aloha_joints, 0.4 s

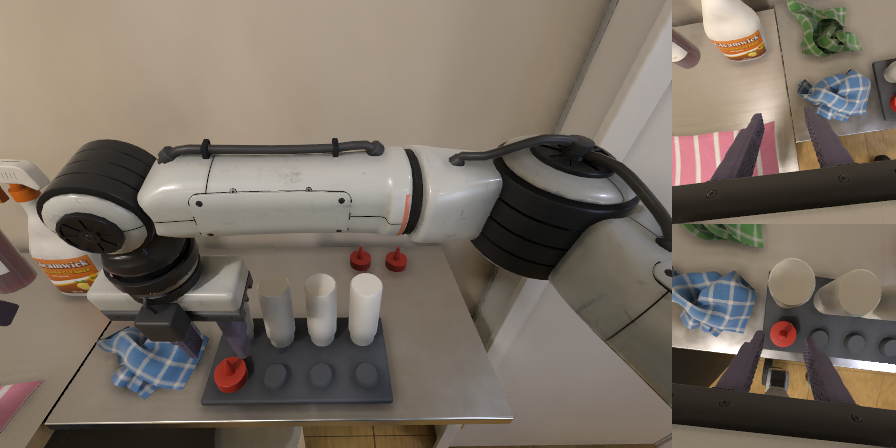R joints 96 -14 -87 81 86 -93 -85, 381 153 1011, 17 0 -98, -1 -100 0, 52. L joints 63 104 -43 131 96 -80 -149, 372 408 1090, 42 0 -91, 0 -100 0, 55. Torso joints 395. Base. Head 0 37. Camera 157 0 1378, 80 0 -60, 0 -100 0
[1.094, 1.807, -0.747, 2.281, 1.669, -1.392, -2.597, 0.43, 1.681, -0.240, -1.527, 1.420, 1.500, -1.619, -1.478, 0.41, 0.395, 0.000, 0.000, 0.000, 0.001, 0.648]

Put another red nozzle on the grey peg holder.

[1.094, 1.806, -0.746, 2.281, 1.668, -1.394, -2.596, 0.43, 1.779, -0.219, -1.408, 1.382, 1.575, -1.730, -1.532, 0.41, 0.395, 0.000, 0.000, 0.000, 0.001, 0.649]
